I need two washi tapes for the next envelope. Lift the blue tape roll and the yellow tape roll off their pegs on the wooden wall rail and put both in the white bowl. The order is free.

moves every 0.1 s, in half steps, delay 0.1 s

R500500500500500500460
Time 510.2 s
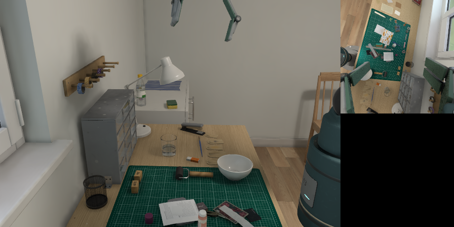C522 R522524476475590464405469489164e700442475

R492504502503498504460
R478510506505494507460
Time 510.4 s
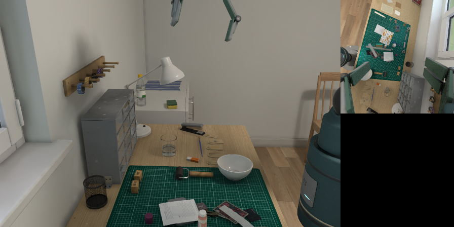C522 R522524476474590464406469489164e700442475

R455522516511486513460
R427534524520476522460
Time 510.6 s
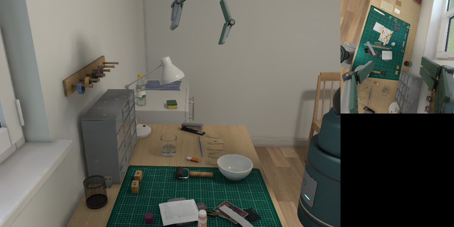C522 R519526477473590466407466485136e699442475

R408542530527470526460
R398544533532466529460
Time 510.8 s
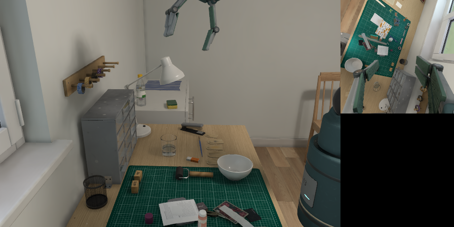C522 R512529479469590468411461476120e694441477

R394546535536464531460
R396548536537464532500
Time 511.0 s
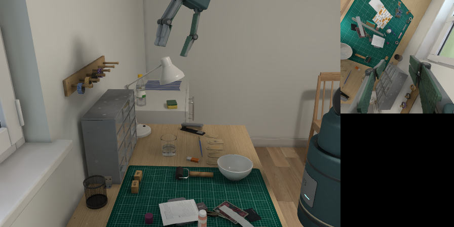C522 R498535483463590476422456455074e685439478

R396548536539466528500
R394546535540466527500
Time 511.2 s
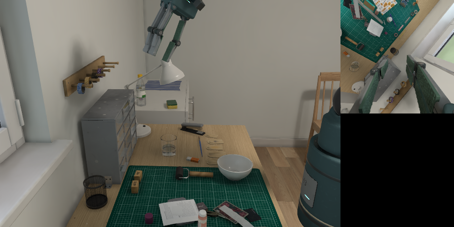C522 R487541488456588482435455439062e677437480

R396546532541464525500
R399546531542464523500
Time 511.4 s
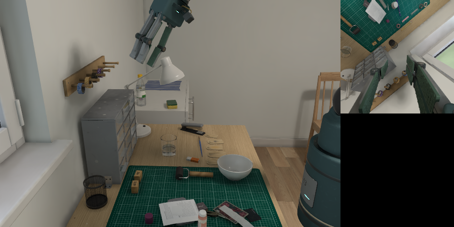C522 R475546491451586488448460425062e668436481

R398544528543464521500
R398544524545464518500
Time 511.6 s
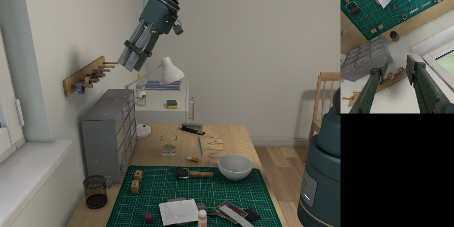C522 R464551495446584494462469413062e658436482

R406540517541466516500
R421534511536472513500
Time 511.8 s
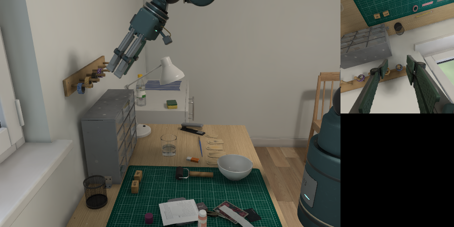C522 R453556497442581499477483404062e648436484

R443526508528480511500
R461518504518486508500
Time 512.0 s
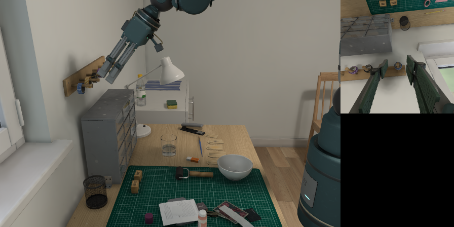C522 R445560498438578503487494401062e639437484

R483506502510492503500
R493500501504498502500
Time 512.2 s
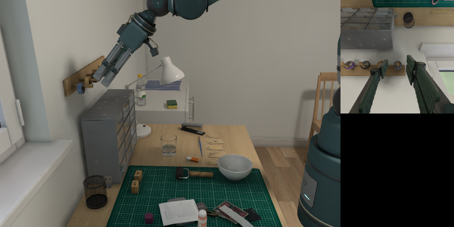C522 R441561499436577505492499400062e635437484

R498500499
hold
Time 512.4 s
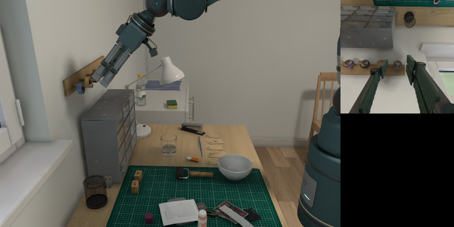C522 R441561499436577505492500400062e634438484

hold
R497502501
R488506500
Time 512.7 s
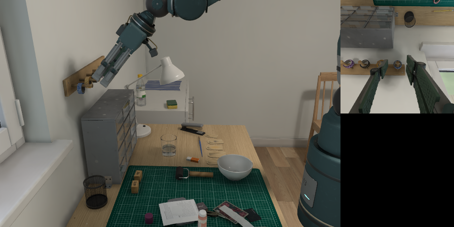C522 R441561499436577505492500400062e634437484

R474514502
R461522501
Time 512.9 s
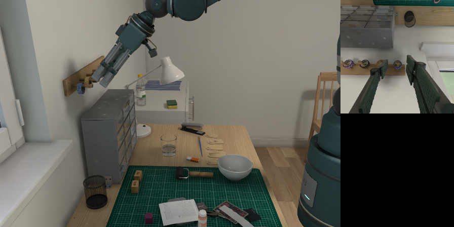C522 R440562499436577505492500400062e633438484

R446528502
R440530501500498500500
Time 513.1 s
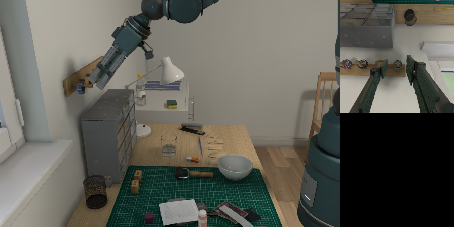C522 R436564499436577505492500400062e628439485

R443526503
R453522502
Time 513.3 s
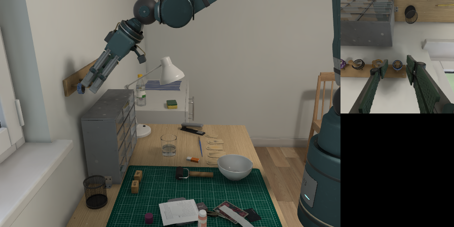C522 R429568499436577505492500400062e620440485

R467516502
R479512500
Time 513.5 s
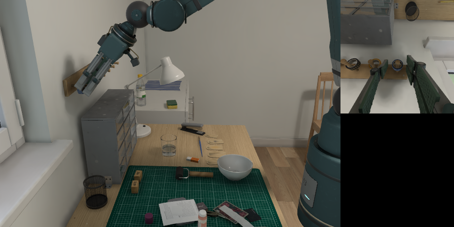C522 R423570499436577505493500400062e614442486

R490506501
R496502500
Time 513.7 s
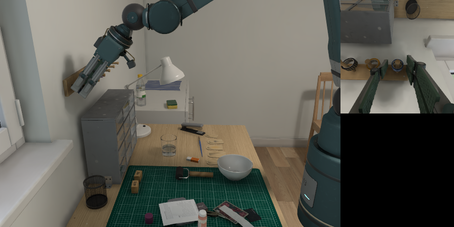C522 R421572500436577505493500400062e611443486

hold
hold
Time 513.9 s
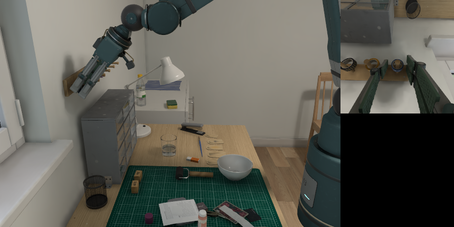C522 R420572500436577505493500400062e611443486

R500500500500500500460
R500500500500500500460
R500500500500500500460
hold
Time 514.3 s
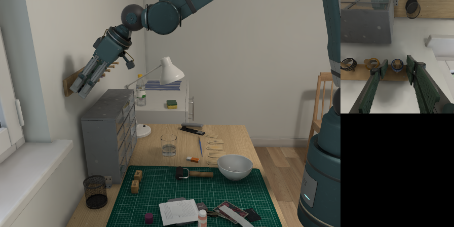C522 R420572500436577505493500400062e611443486

hold
R500500500500500500460
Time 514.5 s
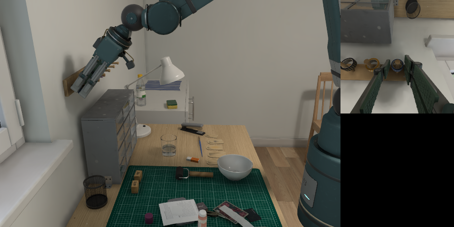C522 R420572500436577505493500400039e611443486

R500500500500500500490
R505494498500500500490
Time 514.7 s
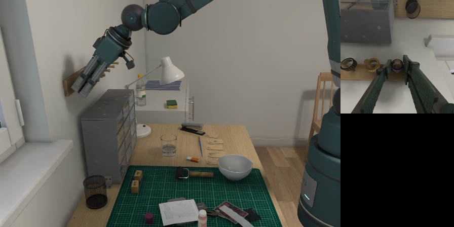C522 R420572500436577505493500400037e611443486

R513484498500500500490
R535484499
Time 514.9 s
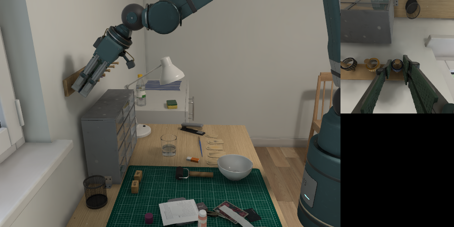C522 R421571499436577505493500400037e611443486

R558492498
R576498494
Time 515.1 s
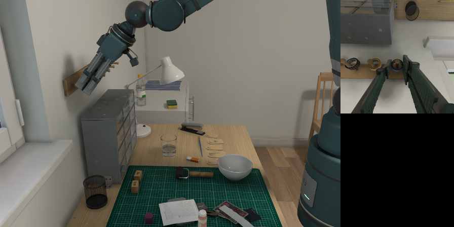C522 R426569499436577505493500400037e615442486

R583500493
R584502496
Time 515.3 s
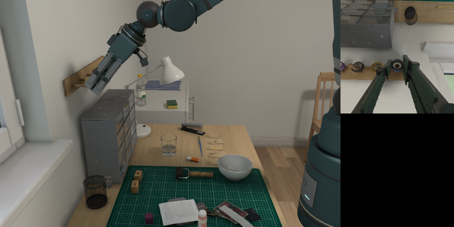C522 R432569499435576505493500400037e622440485

R583506498
R583514502500500496500
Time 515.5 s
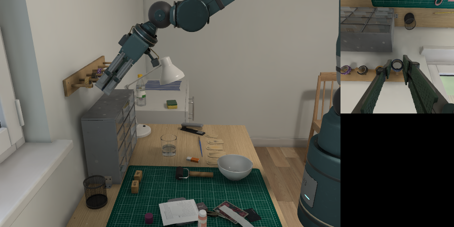C522 R444569498435576505493500400037e631438484

R587520504500502496500
R591530509499502493500
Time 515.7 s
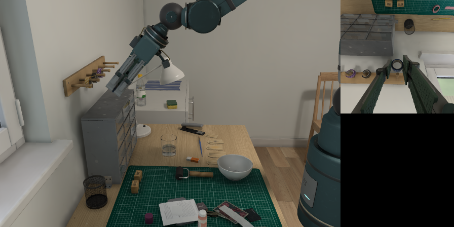C522 R454571498436576505493500400037e638437484

R594538513499504493500
R593542517500504491500
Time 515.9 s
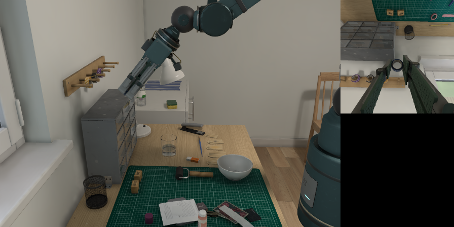C522 R464575499436577505492500400037e645436484

R598546517499504490500
R597546519499504490500
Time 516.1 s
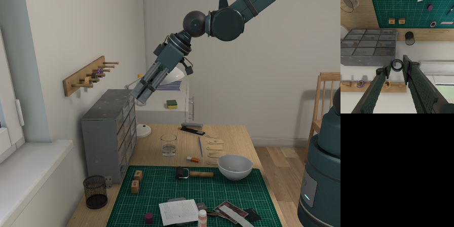C522 R474580501438578506491500400037e652436483

R595546518501504489500
R595546518501506489500
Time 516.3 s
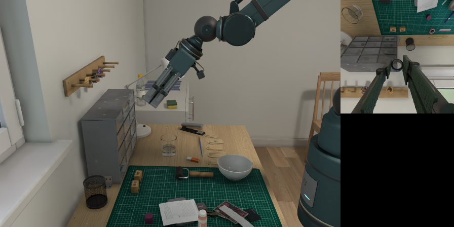C522 R485585503440580506489499401037e658436483

R595546518500506488500
R598546517500506488500
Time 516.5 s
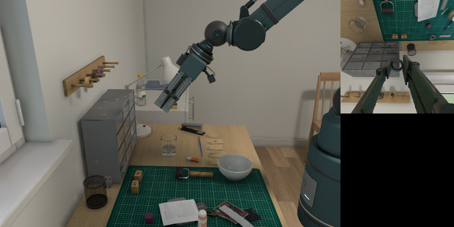C522 R496590504442581507487500401037e663436482

R597546519500508491500
R597546519500508491500
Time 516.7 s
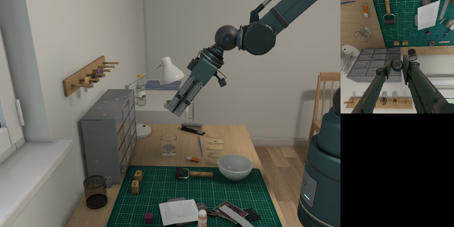C522 R506595506444582508485500401037e668436481

R598548517500506488500
R595548518500508488500
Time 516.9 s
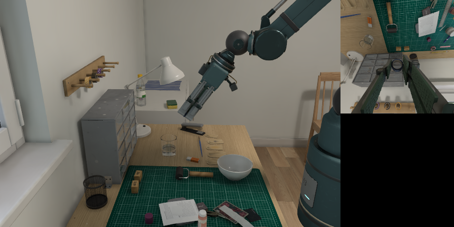C522 R517600508446583509483499401037e674437480

R597546519499510490500
R597546519500510491500
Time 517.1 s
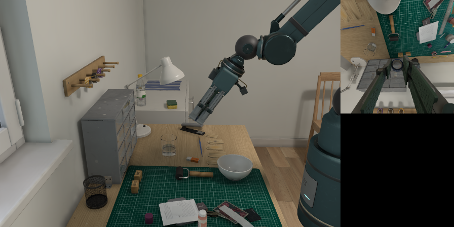C522 R528605510448585510480499402037e678437478

R597546519501510489500
R597546519500510488500
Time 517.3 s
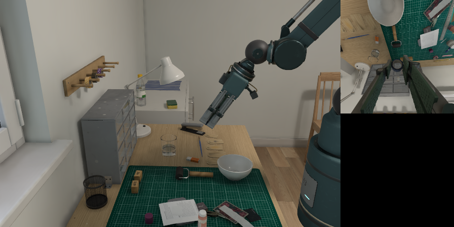C522 R539610512450586511477499403037e683438476

R597546519500512488500
R591544518500512491500
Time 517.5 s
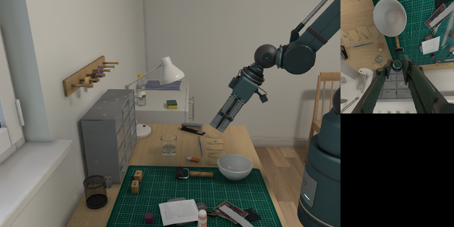C522 R550615513453587512474499403037e686439474

R581538515500512491500
R562530511500510491500
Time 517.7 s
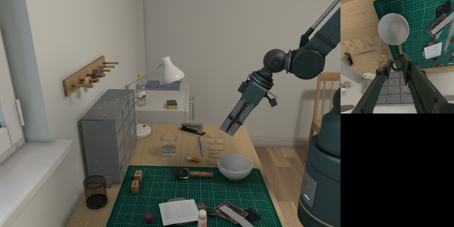C522 R559620515454588513470499405037e689440472

R541520509499508493500
R519510506
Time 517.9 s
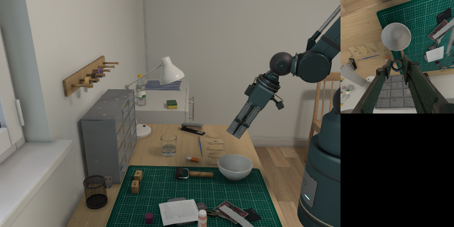C522 R565623516456589515467499406037e690440470

hold
R499500502
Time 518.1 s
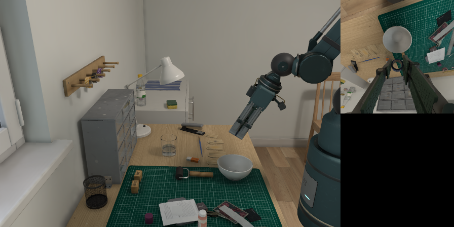C522 R567624516458589515466499406037e690440469

R500500500501500498500
R500500500
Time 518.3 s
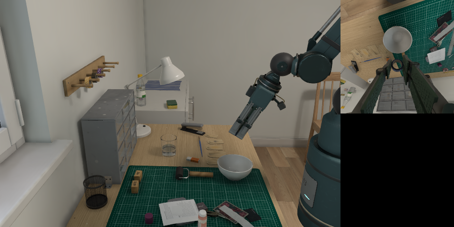C522 R567624516459590515466500406037e690440470

hold
R500504500e501504498
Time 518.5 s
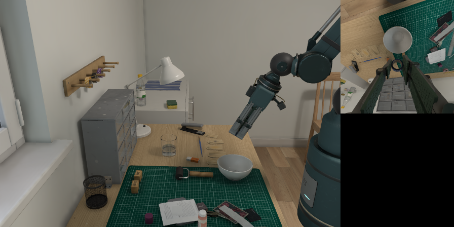C522 R567624516459590515466500406037e690440470

R500516500e500516500
R500532500e500532500
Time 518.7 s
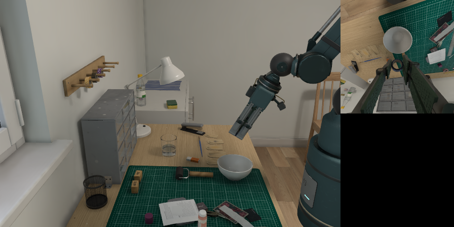C522 R567625516459590515466500406037e690440470

R500544500e491538504
R500550500e477536508
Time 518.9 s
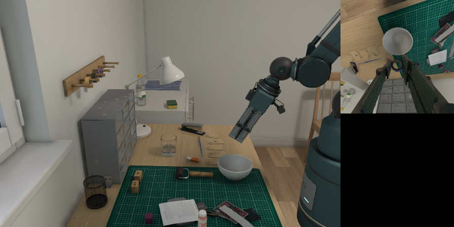C522 R567629516459590515466500406037e689443470

R499548502e480536507
R500542500e500540500
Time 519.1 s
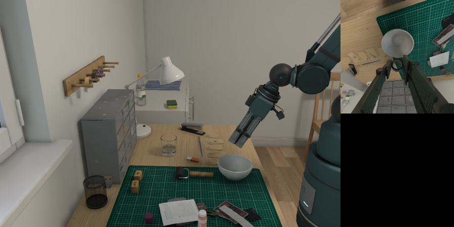C522 R567633516458590515466500406037e686447471

R500538500e505542498
R500538500e508542498
